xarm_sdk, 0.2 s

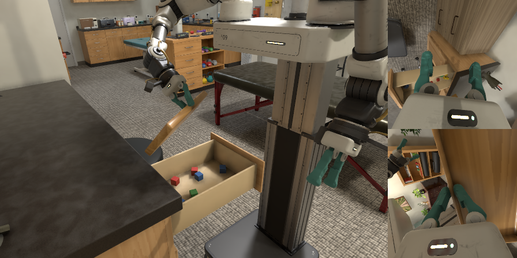R 332 -83 1090, -11 77 -62, 37 -55 -75, 6. L 300 340 1048, 50 0 -86, 86 0 50, 71. Camera 724 516 1370, -50 -73 -45, -81 58 -4
right.set_servo_cartesian([331.6, -83.1, 1090.3, -129.9, -13.0, 18.5])
right.set_gripper_position(70)
left.set_servo_cartesian([300.3, 339.8, 1048.5, 149.8, 0.0, 89.9])
left.set_gripper_position(844)

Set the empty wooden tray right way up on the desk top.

right.set_servo_cartesian([349.1, -95.2, 1094.7, -139.6, -18.0, 23.2])
right.set_gripper_position(0)
